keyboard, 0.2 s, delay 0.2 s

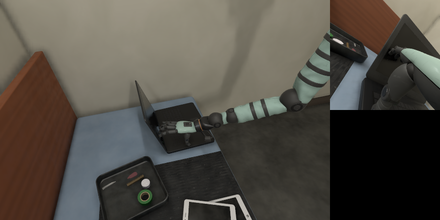R -26 768 659, -56 83 -1, -83 -56 -1, 96, tips 15 -38 106, 29 131 105, 5 134 105, -19 133 102, -45 125 82. Base. Camera 828, -6 65 76, 100 9 0

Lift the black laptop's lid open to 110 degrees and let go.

> a1 f2 s1 l2
